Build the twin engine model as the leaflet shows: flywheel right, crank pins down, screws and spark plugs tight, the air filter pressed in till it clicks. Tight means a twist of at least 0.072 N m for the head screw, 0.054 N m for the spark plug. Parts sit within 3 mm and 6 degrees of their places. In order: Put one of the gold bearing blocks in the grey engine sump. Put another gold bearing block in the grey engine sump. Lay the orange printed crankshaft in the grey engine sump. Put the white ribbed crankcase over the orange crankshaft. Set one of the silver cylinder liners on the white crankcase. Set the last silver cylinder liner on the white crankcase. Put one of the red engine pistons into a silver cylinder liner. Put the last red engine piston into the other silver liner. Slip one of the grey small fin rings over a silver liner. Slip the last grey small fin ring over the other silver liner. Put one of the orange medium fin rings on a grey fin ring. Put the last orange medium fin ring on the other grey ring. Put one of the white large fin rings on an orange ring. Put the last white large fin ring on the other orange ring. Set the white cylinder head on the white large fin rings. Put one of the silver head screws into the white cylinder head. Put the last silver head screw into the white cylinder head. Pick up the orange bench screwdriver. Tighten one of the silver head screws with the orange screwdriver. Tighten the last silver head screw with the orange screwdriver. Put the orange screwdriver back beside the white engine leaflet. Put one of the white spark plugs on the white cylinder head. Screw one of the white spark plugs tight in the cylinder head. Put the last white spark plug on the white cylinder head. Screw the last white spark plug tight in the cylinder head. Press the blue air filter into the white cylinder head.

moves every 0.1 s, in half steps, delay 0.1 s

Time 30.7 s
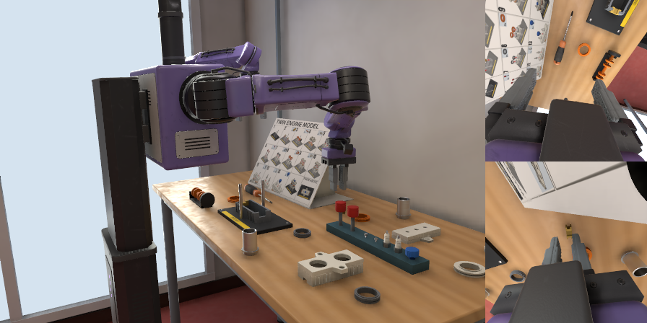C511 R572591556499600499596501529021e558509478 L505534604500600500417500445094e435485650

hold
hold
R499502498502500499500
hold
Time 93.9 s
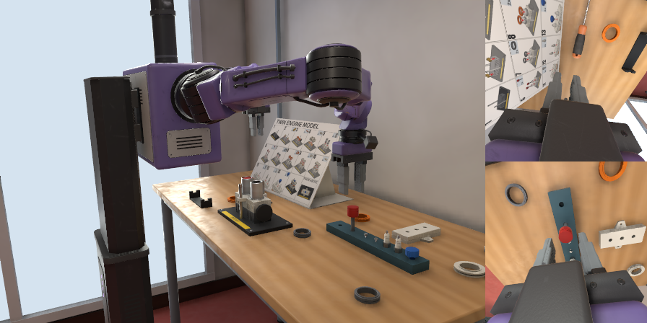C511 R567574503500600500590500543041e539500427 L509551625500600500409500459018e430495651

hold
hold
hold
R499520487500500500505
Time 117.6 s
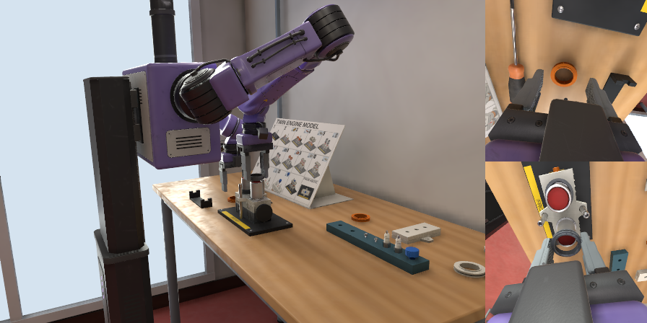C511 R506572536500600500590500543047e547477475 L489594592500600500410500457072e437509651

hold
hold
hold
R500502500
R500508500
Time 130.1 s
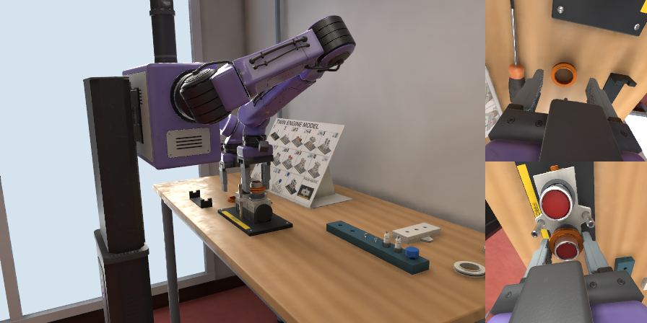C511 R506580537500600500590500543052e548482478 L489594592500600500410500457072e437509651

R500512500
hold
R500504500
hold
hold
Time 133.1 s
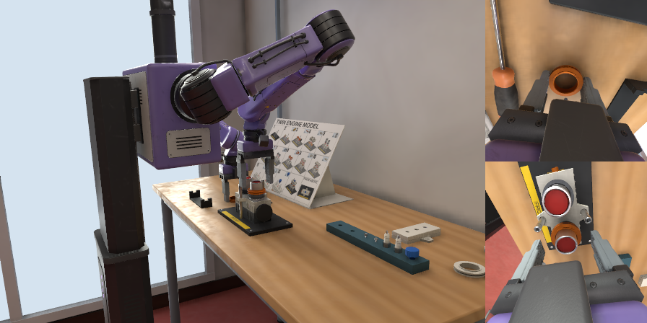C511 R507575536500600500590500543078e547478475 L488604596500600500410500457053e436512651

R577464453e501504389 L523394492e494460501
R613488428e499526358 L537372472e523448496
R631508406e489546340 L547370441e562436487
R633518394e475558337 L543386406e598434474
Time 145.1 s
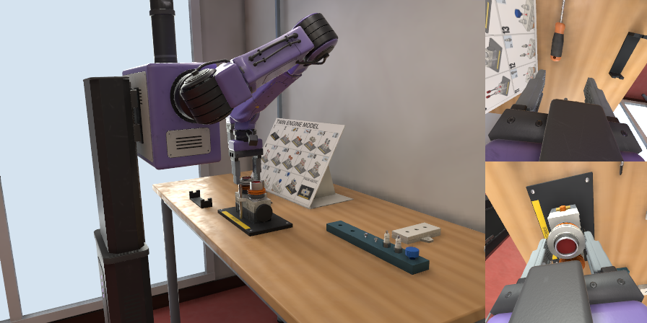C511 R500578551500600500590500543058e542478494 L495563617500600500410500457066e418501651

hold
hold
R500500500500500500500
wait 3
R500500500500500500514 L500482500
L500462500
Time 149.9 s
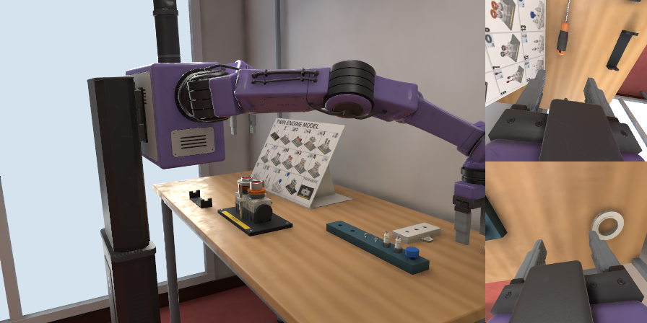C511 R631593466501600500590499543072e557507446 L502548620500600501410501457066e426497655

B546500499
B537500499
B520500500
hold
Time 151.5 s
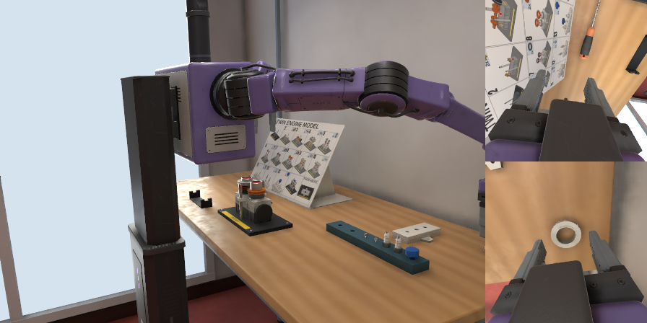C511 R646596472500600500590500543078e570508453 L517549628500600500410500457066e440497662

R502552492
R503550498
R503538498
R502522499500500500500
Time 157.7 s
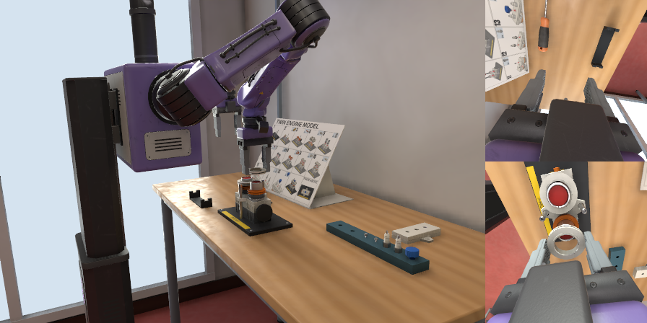C511 R507567536500600500590500544058e532471468 L484549612500600500410500457066e407497645

R498480501
R498498501
R500528500
R500544500
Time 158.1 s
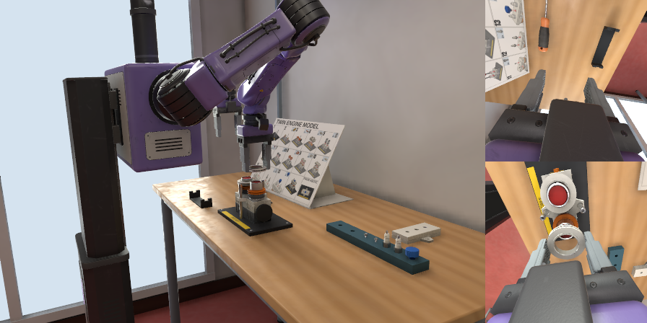C511 R507567536500600500590500544058e532470468 L484548611500600500410500457066e407496645

R501538502
R500522500
hold
hold
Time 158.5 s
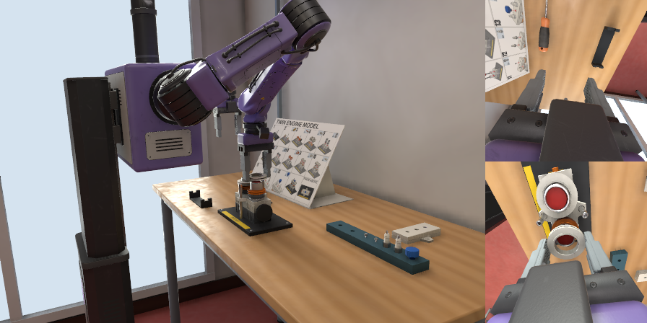C511 R507572536500600500590500544058e533472470 L484548612500600500410500457066e407496645

hold
R500500500
hold
R500502500
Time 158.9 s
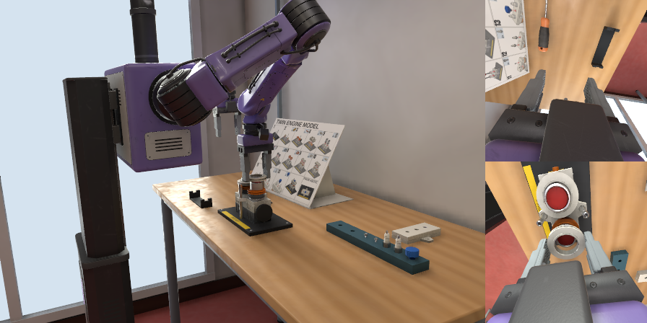C511 R507572536500600500590500543058e533472470 L484548612500600500410500457066e407497645

R500508500500502500500
R500512500
R500514500e506512506
R500514500
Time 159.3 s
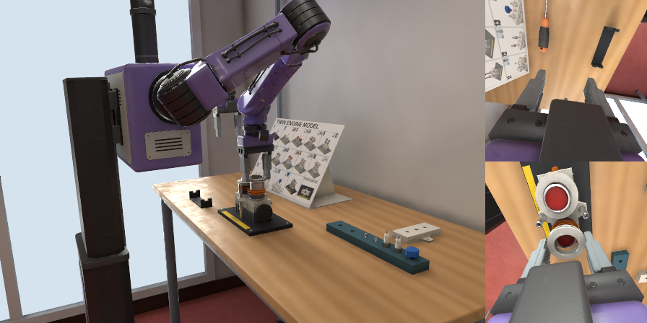C511 R507573536500600500590500543058e533473471 L484548612500600500410500457066e407496645

R500514500
R500514500
R500514500
R498514501
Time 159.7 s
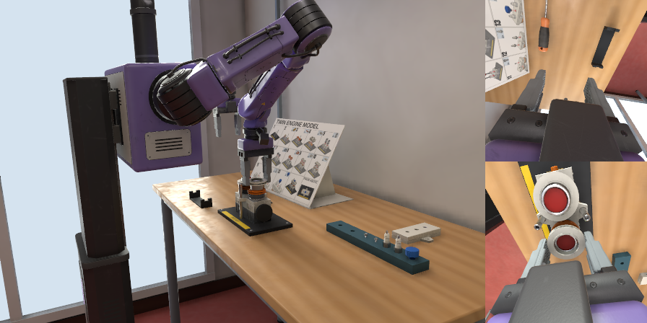C511 R507575536500600500590500543058e534474472 L484548612500600500410500457066e407496645

R500514500
R499514498
R500514500
R500510500
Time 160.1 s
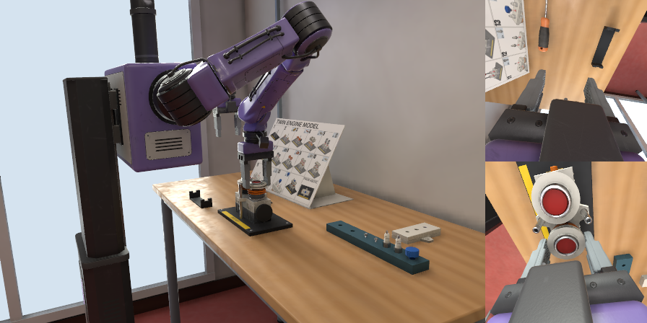C511 R507578536500600500590500543058e535475473 L484548612500600500410500457066e407496645

R500506500
hold
hold
R500500500
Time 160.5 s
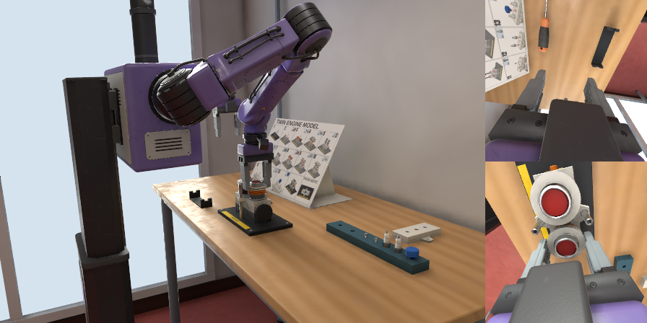C511 R507578536500600500590500543058e535475473 L484549612500600500410500457066e407496645

hold
hold
hold
R500500500500500500514
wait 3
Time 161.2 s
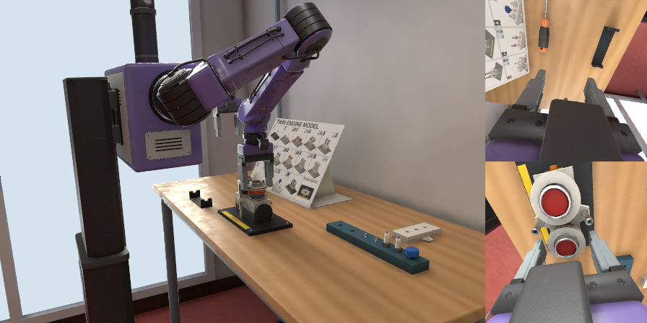C511 R507578536500600500590500543072e535475473 L484548612500600500410500457066e407496645

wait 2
R500498500
R500482500
R502462499
R529446490500512500500
R563444478500526500500
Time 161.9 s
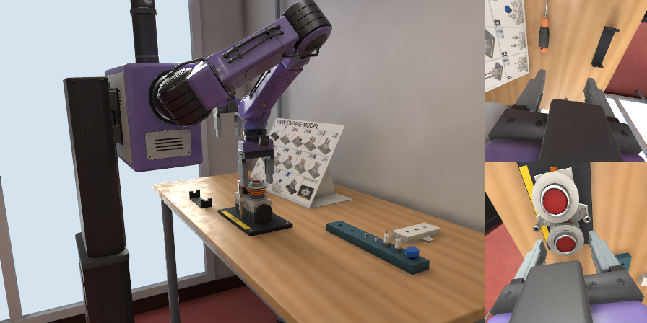C511 R509572536500600500592500540072e533473471 L484549612500600500410500457066e407496645

R600466466500542500500e502496418
R625496456500552500500e506516423
R639522453498556501500e512528436
R643534452498558501500e510530448
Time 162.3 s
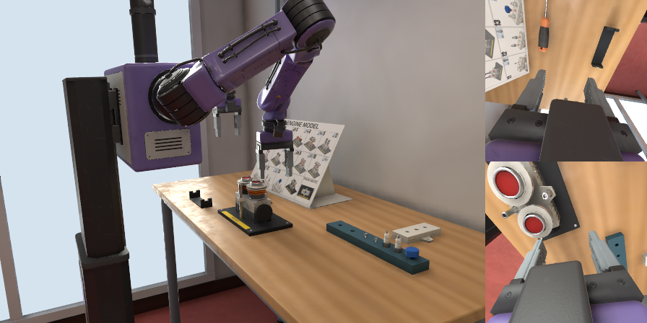C511 R529571529499600500599501512072e534474457 L484548611500600500410500457066e407497645

R643538452499558498500e510530457
R643538452499560498500e510532469
R642538451499560498500e510532478
R644538450499560498500e512534489
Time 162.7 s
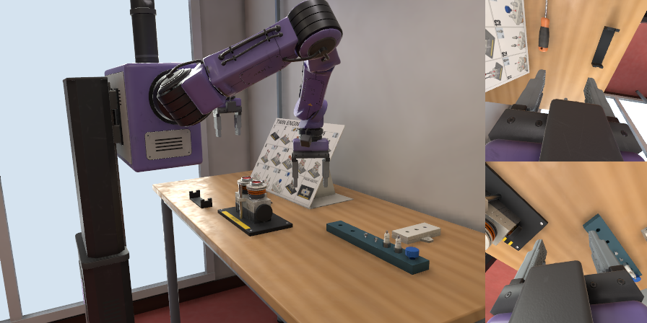C511 R553577521499600500597501477072e536479451 L484548612500600500410500457066e407497645

R645538451499558498500e514536496
R645536451499558498500e516540504
R645536451499558498500
R643538452499560498500
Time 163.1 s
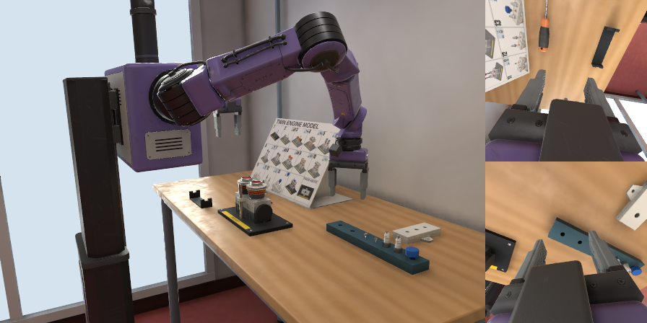C511 R578584512499600500584501446072e538486451 L484548612500600500410500457066e407496645

R643538452501560497500
R644536454501560497500
R636534456501556497500
R625530461499550498500
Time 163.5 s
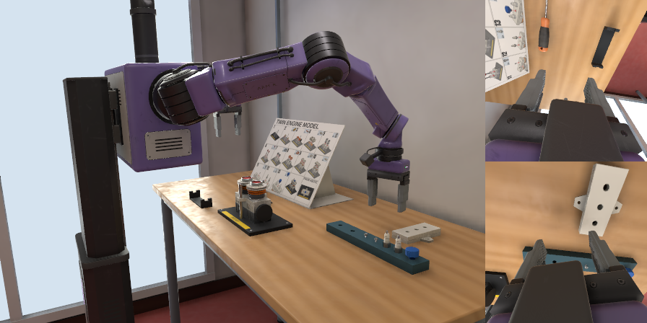C511 R601590504498600500561501421072e542495458 L484548611500600500410500457066e407496645

R598526469499540498500
R573518479500530496500
R542512489500518496500
R521506497
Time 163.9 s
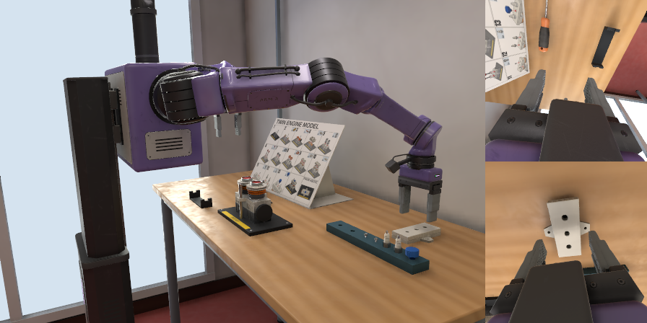C511 R613593500499600500546500411072e543506466 L484548612500600500410500457066e407496645

hold
hold
hold
R490512499500502500500
R483524498500504500500
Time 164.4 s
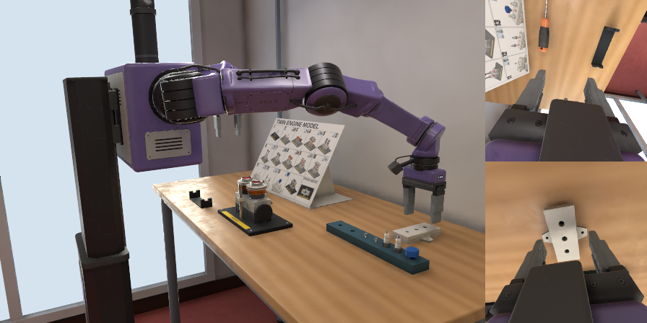C511 R613593501500600500546500411072e543507467 L484548612500600500410500457066e407496645

R480540498
R485550497500504500500
R490548499
R496540500e498526504
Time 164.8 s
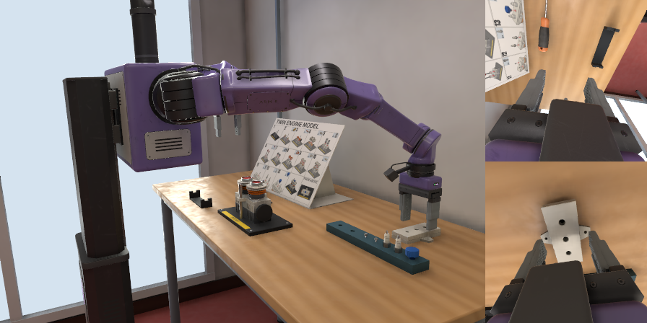C511 R610601500500600500544500410072e543509467 L484548611500600500410500457066e407496645

R498522501e500520500
hold
hold
hold
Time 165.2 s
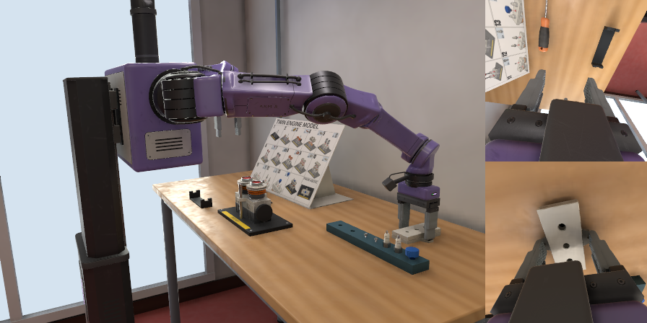C511 R610603500500600500544500410072e543511467 L484548612500600500410500457066e407496645

hold
R500500500500500500460
R500500500500500500460
R500500500500500500460
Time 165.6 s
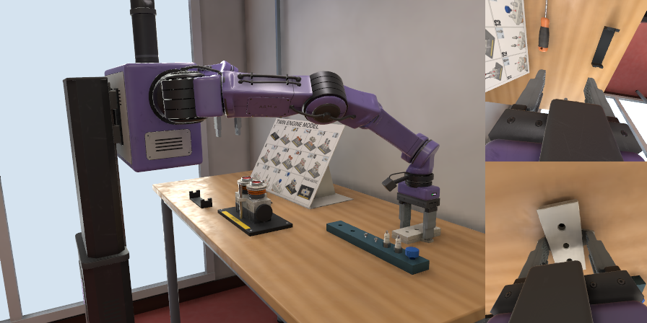C511 R610603500500600500544500410051e543511466 L484548612500600500410500457066e407496645

R500500500500500500490
R500496500500500500490
R500474500500500500490
R494444501500498500500
R477404508500490500500
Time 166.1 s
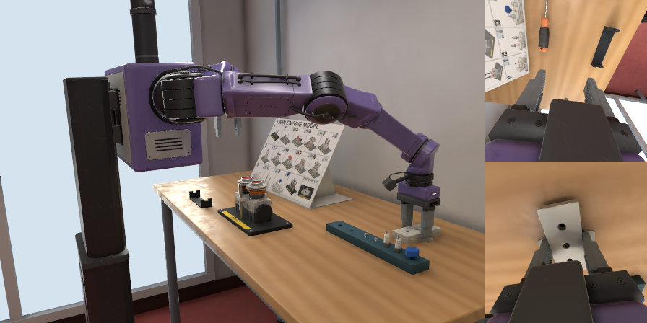C511 R610600500500600500544500410051e543508465 L484549612500600500410500457066e407496645

R453380518500480500500
R418382533500466500500e481390439
R385402545499454503500e475404441
R361434555499444503500e475424448
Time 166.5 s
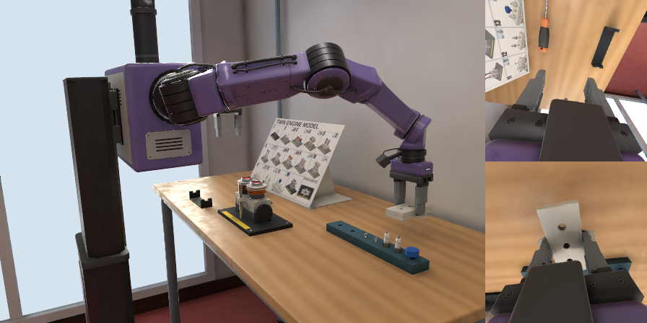C511 R601583504501600500555499416051e540491456 L484548611500600500410500457066e407496645

R352456560499438503500e475440461
R346470561499436503500e479452475
R344474562499434503500e481458488
R342476563499434503500e485464497
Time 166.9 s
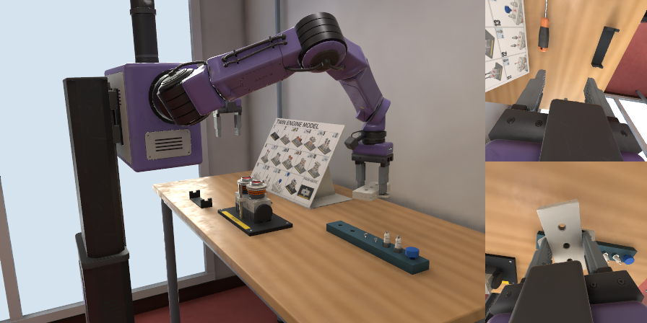C511 R577576514501600500580499441051e537481451 L484549611500600500410500457066e407496645

R342476563501434502500e488468507
R342476563501434502500e490470519
R342476563501434502500e491472533
R344476562499434503500e492472546
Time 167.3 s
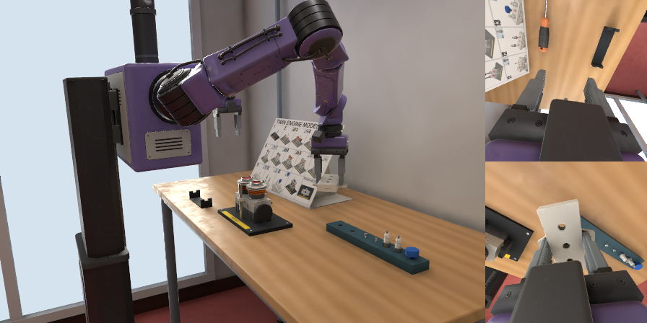C511 R551572524501600500597499475051e535476453 L484548612500600500410500457066e407496645

R342476563499436503500e493474557
R342476563501436502500e492476567
R344478562501436502500e489478578
R351482558501438502500e487484581
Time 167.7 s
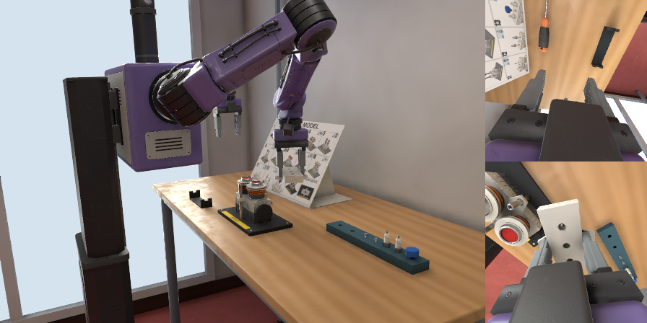C511 R522567536500600500599500516051e533471464 L484548612500600500410500457066e407496645

R366488552501444502500e485490582
R404508537501460502500e492504567
R444526523501476502500
R475528509
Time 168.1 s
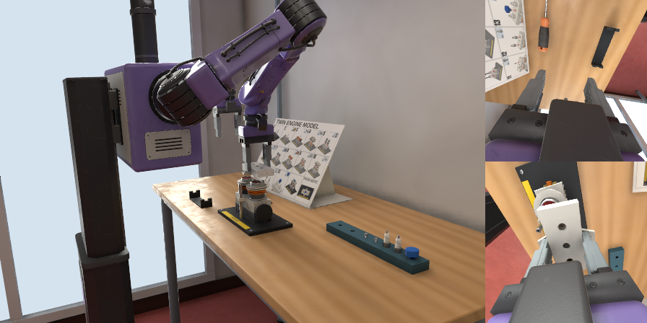C511 R505567543501600500592500540051e531471476 L484548612500600500410500457066e407496645

hold
hold
hold
hold
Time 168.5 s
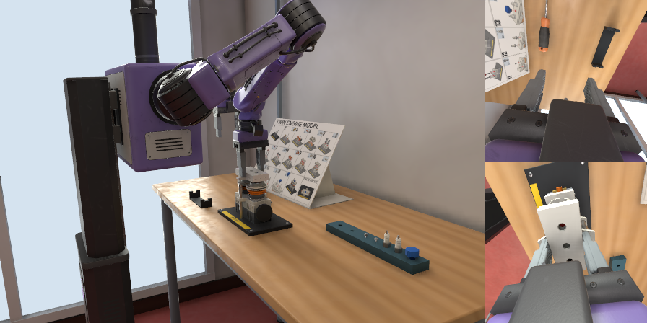C511 R503570543500600500590500543051e532472477 L484548611500600500410500457066e407496645

hold
R500502500
R500506500
R500510500
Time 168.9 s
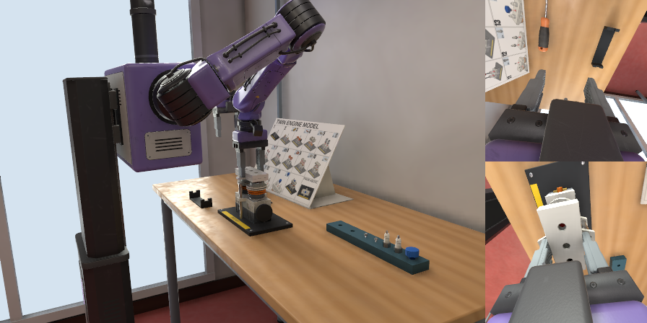C511 R503570544500600500590500543051e532472477 L484548612500600500410500457066e407496645

R498512501
R500512500
R500512500
R500510500
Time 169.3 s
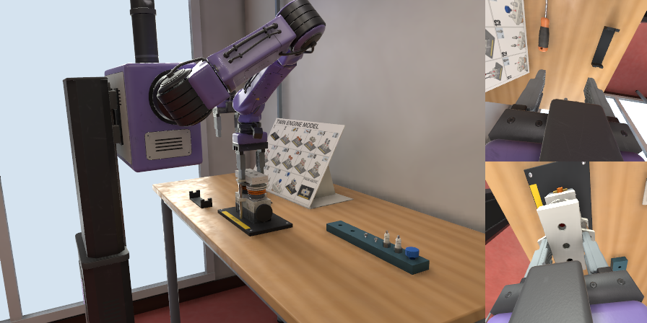C511 R503572544500600500590500543051e532473478 L484548612500600500410500457066e407496645

R500510500
R500508500
R500506500
hold
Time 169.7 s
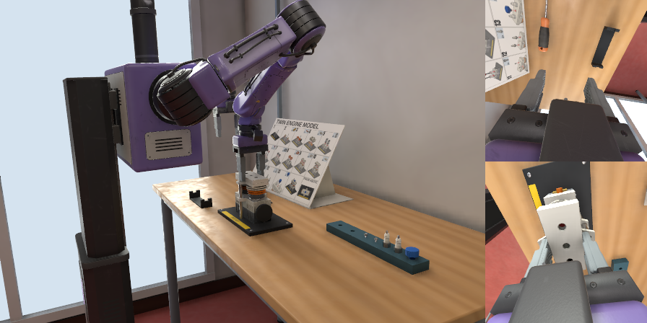C511 R503574544500600500590500543051e532473479 L484548612500600500410500457066e407496645

hold
R500502500500500500513
hold
hold
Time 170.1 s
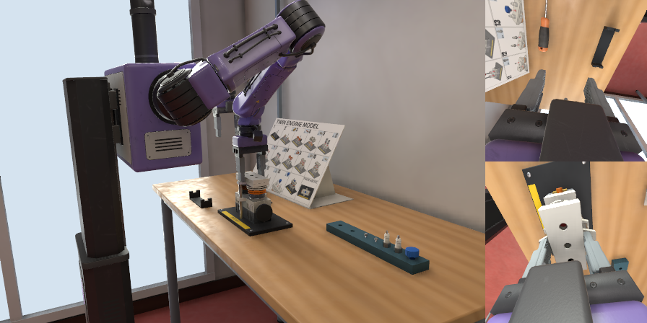C511 R503574544500600500590500543064e532473480 L484548611500600500410500457066e407496645

hold
hold
hold
R499496498
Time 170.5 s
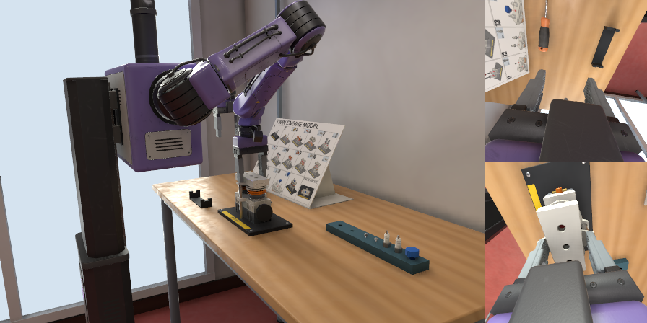C511 R503574544500600500590500543064e532473480 L484548612500600500410500457066e407496645

R502474499
R511454496e498484469
R550450478e506492439
R593464458e517508409
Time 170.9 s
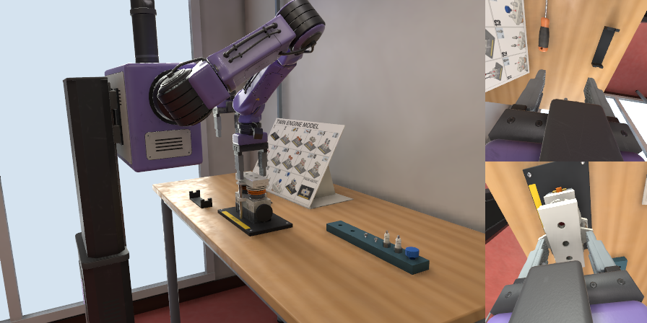C511 R504569543500600500590500543064e532471475 L484549612500600500410500457066e407496645

R628484442e522522393
R645496435e517532393
R651502434e512536401
R651502434e508538413
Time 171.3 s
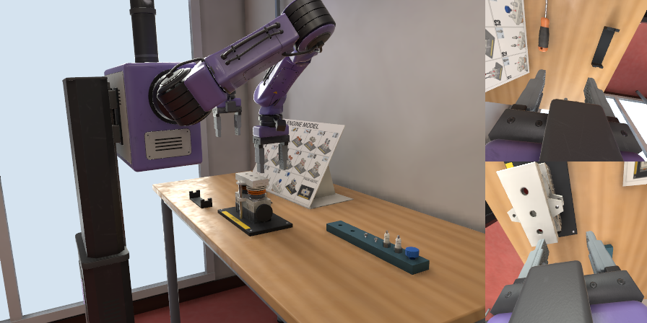C511 R528566533500600501590500543064e535476457 L484549611500600500410500457066e407496645

R651502434e504538426
R651502434e502536439
R653504433e503536452
R653504433e503534466
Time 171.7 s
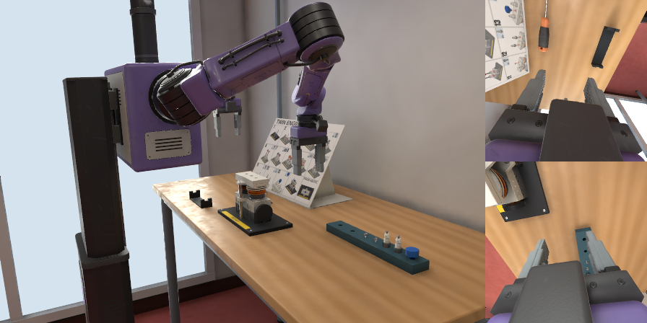C511 R550566523500600500590500543064e535482445 L484548612500600500410500457066e407496645

R651506434e506534478
R649508435e508534491
R646526437499500498500
R635550441
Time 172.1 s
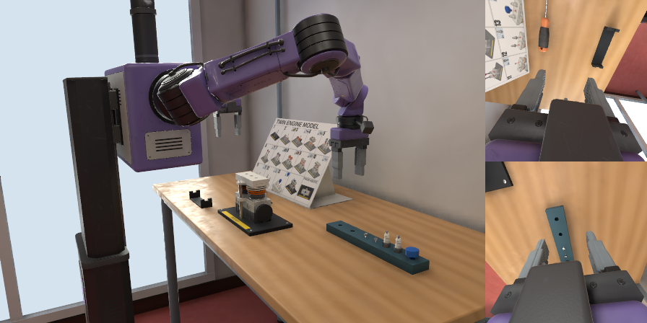C511 R575567513499600500590501543064e537488442 L484548611500600500410500457066e407496645

R607582453
R574602469
R541596483
R518574495e512542516
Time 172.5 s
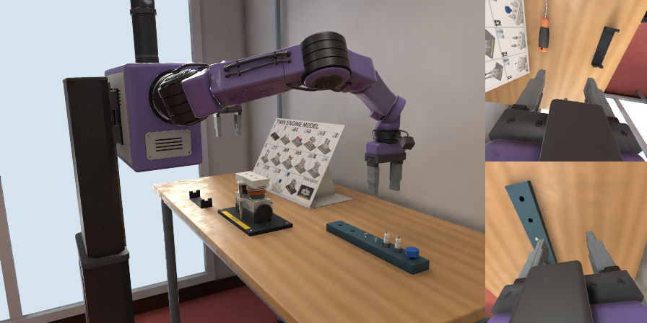C511 R593582505499600500590501543064e540496447 L484548611500600500410500457066e407496645

R504542500e506526506
hold
R500506500
hold
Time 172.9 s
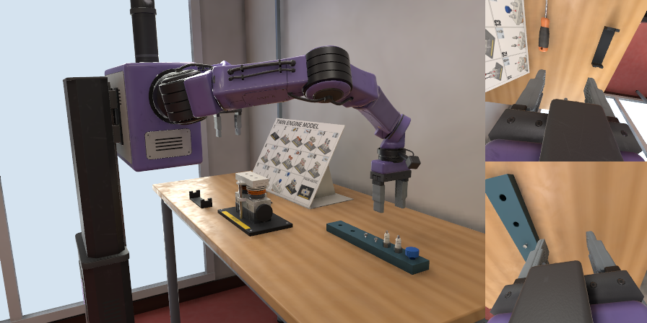C511 R593588504500600500590500543064e541500448 L484548611500600500410500457066e407496645

hold
hold
B496500500
B484500500
